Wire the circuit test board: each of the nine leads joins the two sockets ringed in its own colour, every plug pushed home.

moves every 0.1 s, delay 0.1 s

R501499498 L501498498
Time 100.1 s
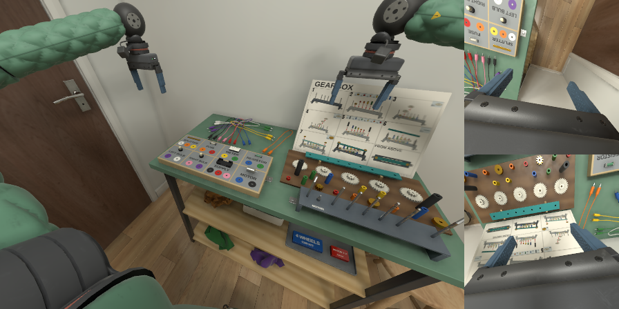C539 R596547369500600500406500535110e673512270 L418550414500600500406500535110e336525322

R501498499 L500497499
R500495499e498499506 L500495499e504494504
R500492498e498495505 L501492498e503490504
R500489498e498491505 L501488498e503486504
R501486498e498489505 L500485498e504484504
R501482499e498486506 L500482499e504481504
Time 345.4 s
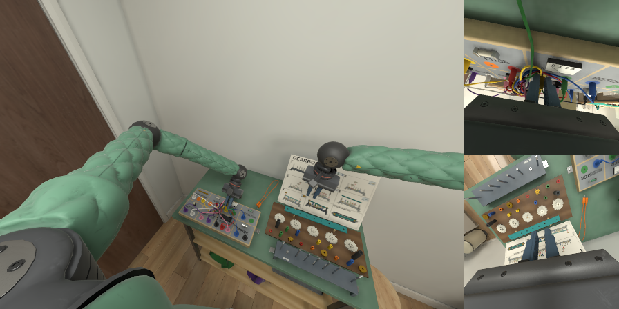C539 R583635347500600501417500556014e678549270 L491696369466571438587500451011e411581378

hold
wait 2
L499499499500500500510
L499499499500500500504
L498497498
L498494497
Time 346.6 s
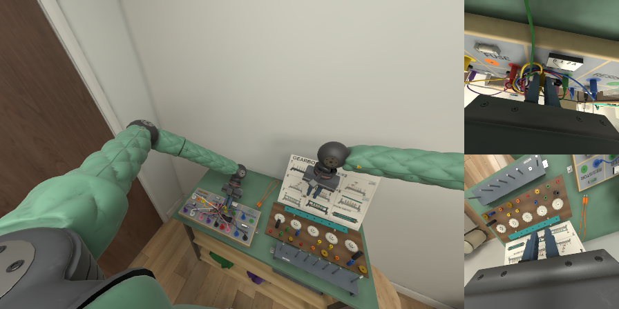C539 R583635347500600501417500556014e678549270 L491695368466571439587500452011e410580377

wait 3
L499500499500500500500
L499503500
L499505500
L499506500501500500500
L499508500
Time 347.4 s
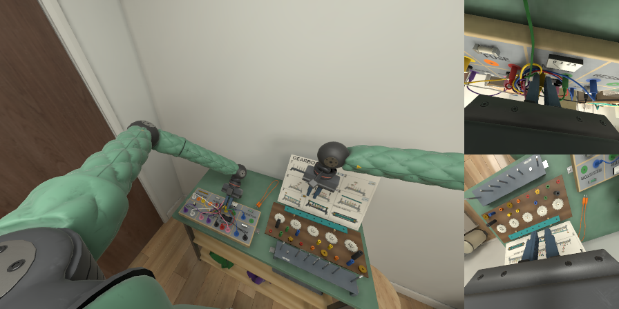C539 R583635347500600501417500556014e678549271 L491695369466571438587500452011e410581378

L499510500
L499511500
L499510499
L499511499
hold
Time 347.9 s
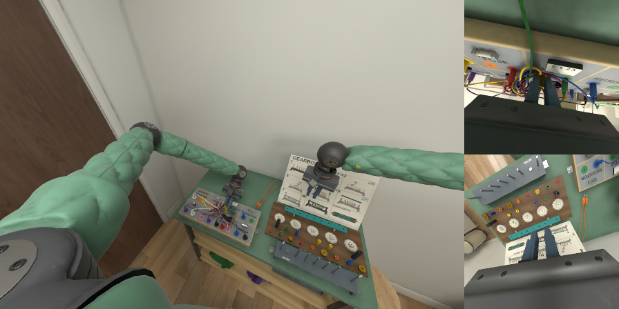C539 R583635348500600501417500556014e678549272 L491697369465570437587500452011e412583379

hold
L499505499
L499501499503500498510e502498501
L499500499502500498504
L500498500
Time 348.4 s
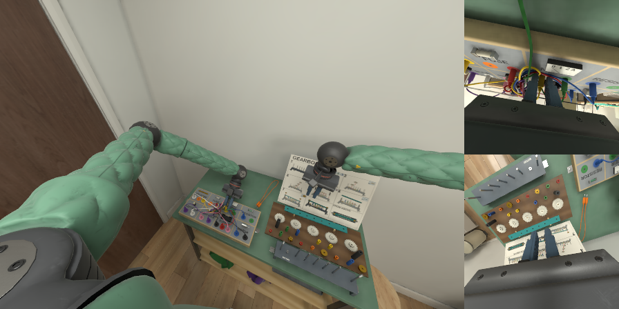C539 R583635348500600500417500556014e678549271 L492696369466571438588500452020e412582378

L503490506502500499500
L508481513503500498500
L511474521507500496500
L512473527511500494500e500481503
L511476527516499491500e495479502
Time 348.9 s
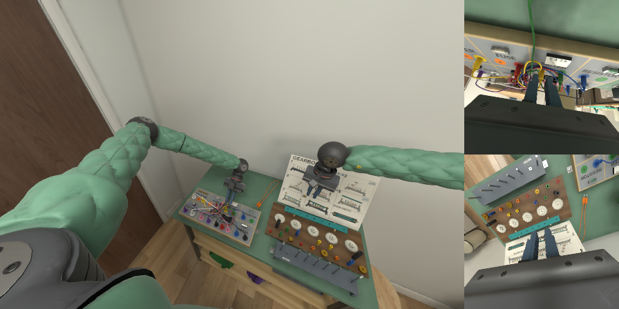C539 R583635347500600501417500556014e678549270 L495688376469577444588500452015e410577378

L508483522519499489500
L506487520521499489500
L505489520521498489500
L504493519521498489500e483490495
L504495519521499489500
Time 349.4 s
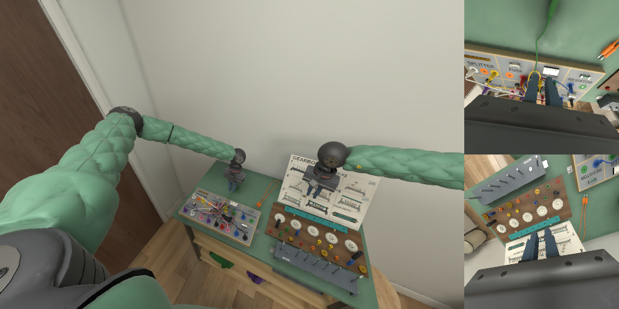C539 R583635347500600501417500556014e679549270 L499681389487596475589500454015e400566376

L504497518521498489500
L503499516521498489500
L502501515522498489500
L502503513521498490500
L502505512521498490500
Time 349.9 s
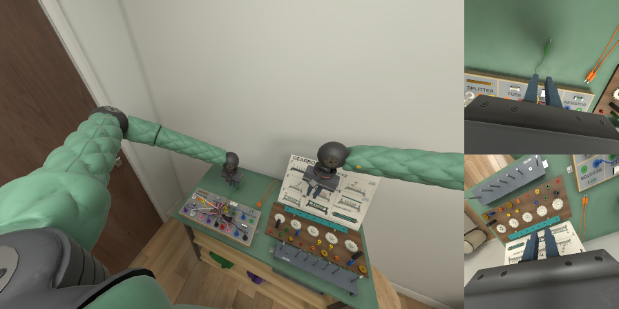C539 R583635347500600501417500556014e679549270 L501681399507599515590500457015e388564372

L501507513522498490500
L501511512522498490500
L501516512522499490500
L501518509518500492500
L501518506513500494500e503526496
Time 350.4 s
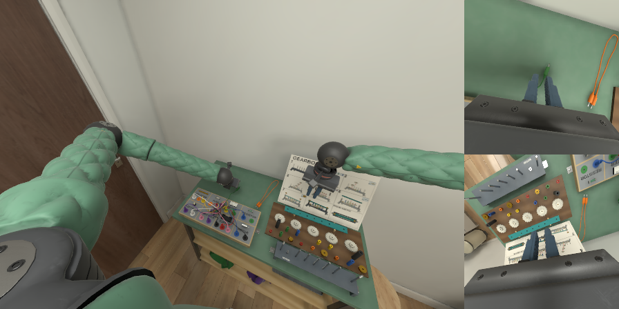C539 R583635348500600501417500556014e679549270 L502687406523583552591500459015e381576366

L500512503508500497500
L500503500503500499500
hold
hold
L500499499
hold
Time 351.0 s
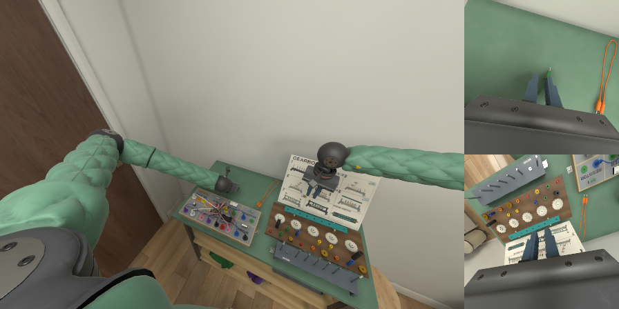C539 R583635347500600501417500556014e679549270 L502692407526576559591500459015e380583364

hold
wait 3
L502498498
hold
hold
hold
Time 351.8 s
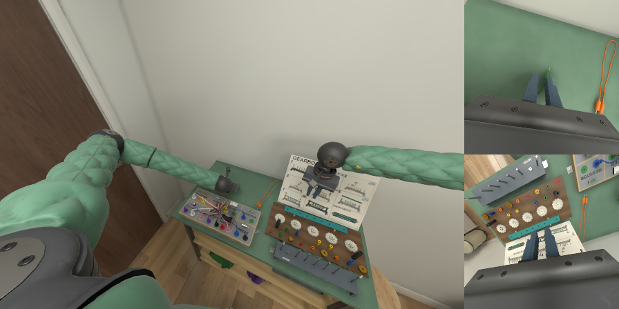C539 R583635348500600501417500556014e679549270 L503692407526576559591500459015e380583365

L511507505505505498503
L521516511509510495500
L519519509511511494500
L512518504511510494500
L506516500507507496500
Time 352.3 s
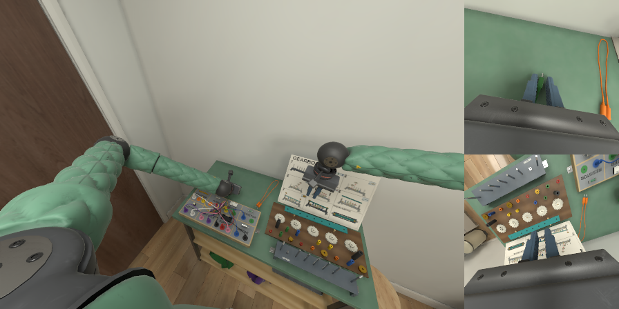C539 R583635348500600501417500556014e678549270 L509699411539566564585500448018e383590364

L502512499
L501508498
L500506499
L500503499
hold
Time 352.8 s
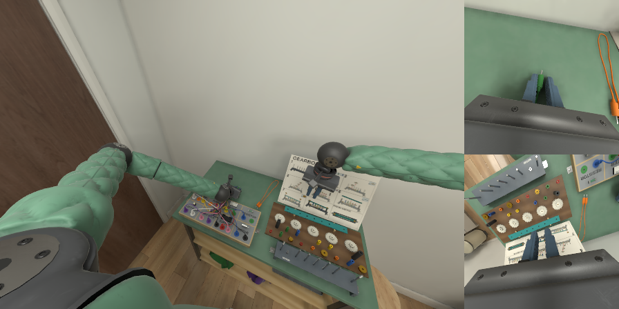C539 R583635348500600501417500556014e679549270 L511705411543563565583500444018e384597362

hold
L500499499500500500482
hold
hold
hold
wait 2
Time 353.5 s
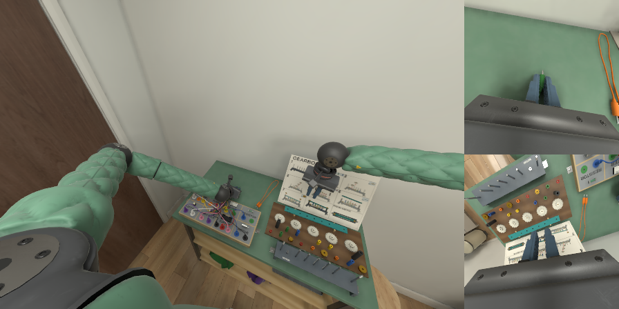C539 R583635348500600501417500556014e679549271 L511705411543563565583500444011e384597362

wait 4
L499487493496500502500
L498474488492500505500
L500466483487500509500e511454520
L504465479483500512500
L506468477480499514500
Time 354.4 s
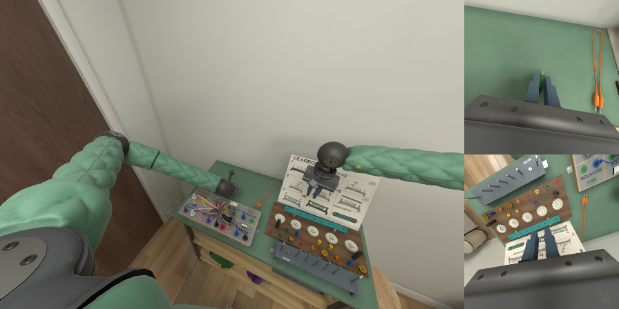C539 R583635347500600500417500556014e679549270 L510694406537575555583500444011e384586366

L506476476479498515500
L507480475478498515500
L508483475477499515500
L508486474477499515500
L508488473477498515500
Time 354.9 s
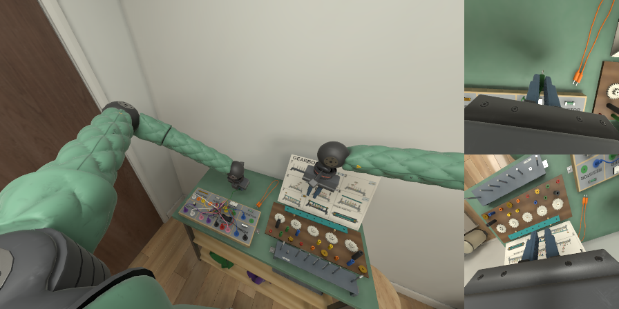C539 R583635347500600500417500556014e678549270 L513683393513597521585500447011e398562376

L508491473477498514500
L509493473477498514500
L509497471477499514500
L509499470477499514500e541516508
L511501466477498513500e541522506
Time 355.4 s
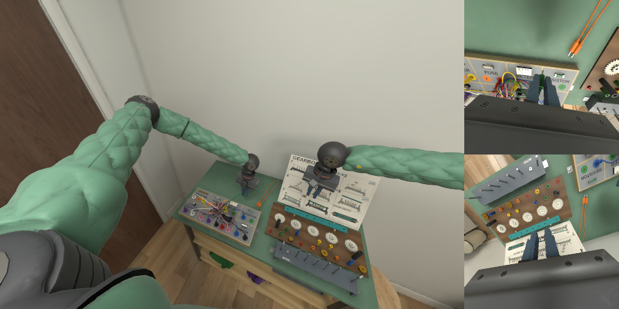C539 R583635347500600501417500556014e678549270 L517681379487597478586500449011e416558382

L513503463478498512500e540528504
L513505463481499511500e538529502
L512506466485499509500e535526501
L507503479491499505500
hold
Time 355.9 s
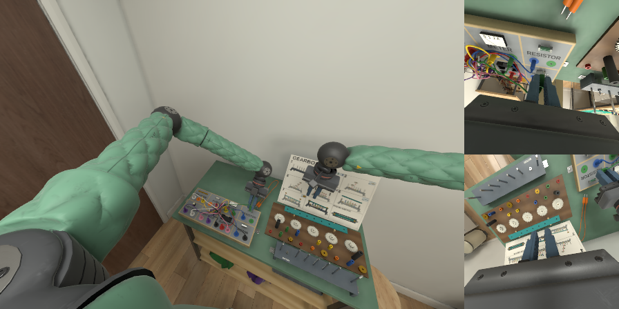C539 R583635347500600501417500556014e678549270 L524684360470579447587500451011e434569383

hold
hold
L499499499
hold
hold
L498499500
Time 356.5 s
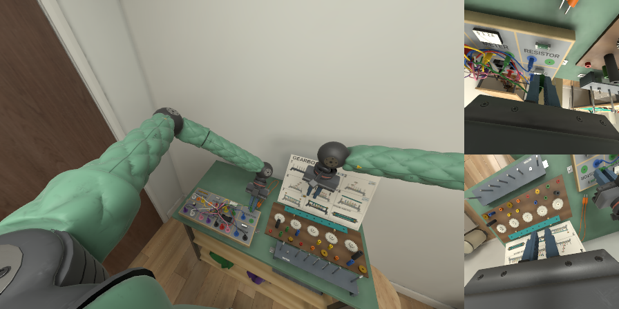C539 R583635347500600501417500556014e678549270 L525684360470578446588500452011e435570383

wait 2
L499499499
hold
L500500497
L501502492
L501504487
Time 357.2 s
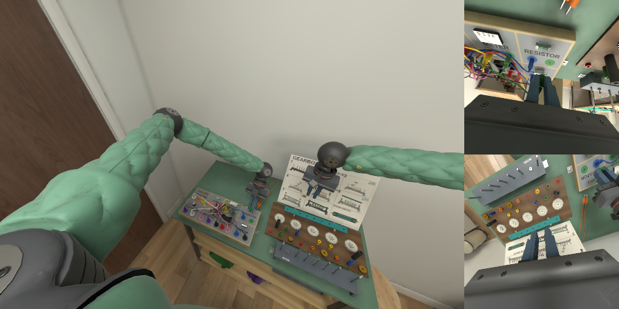C539 R583635347500600501417500556014e678549270 L524684359470578446588500452011e435571383

L501507485
L502510486499500500500
L501512491e512512499
L500511495
L500507498
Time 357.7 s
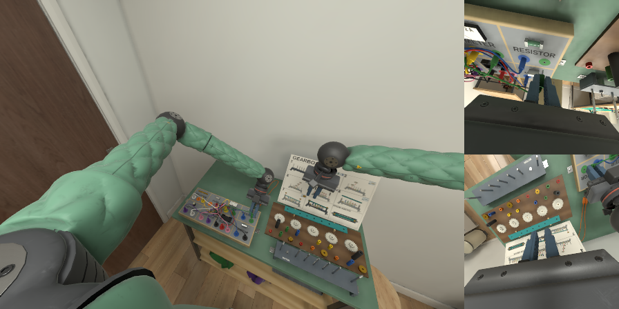C539 R583635347500600501417500556014e678549270 L525689353469578445587500451011e438574383

L499503499
L499500500
hold
hold
L499499499
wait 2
L499501500
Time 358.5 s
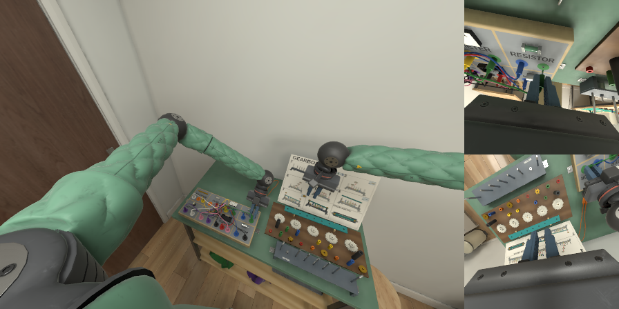C539 R583635347500600501417500556014e678549270 L525692353470578445587500452011e438576383

L499503500
L499505500
L499506499
L499508499
L499510499
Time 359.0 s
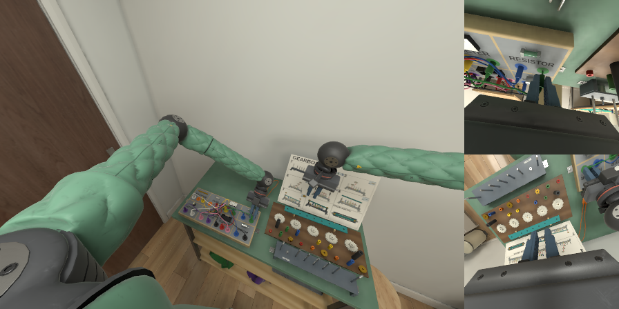C539 R583635347500600501417500556014e678549270 L526694354470578445587500452011e439577383

L499511499
L499511499
hold
hold
hold
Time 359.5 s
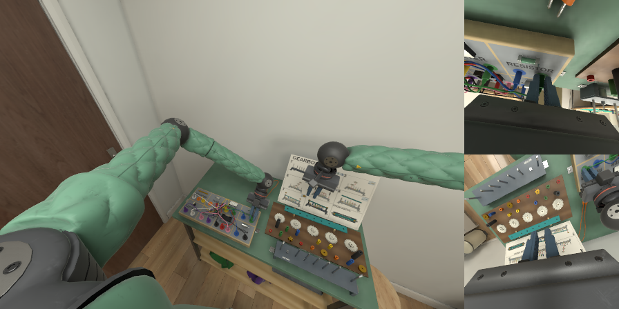C539 R583635348500600501417500556014e678549271 L526697354469577444587500451011e440580383

hold
L498503499
L498500499502500499510e504500500
L498500499501500499506e505500500
Le505501500
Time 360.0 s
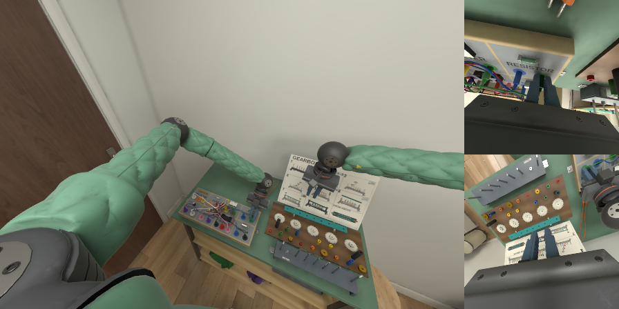C539 R583635348500600501417500556014e678549271 L526697354469577445587500451011e440580383

hold
hold
hold
L499497500
L502487507
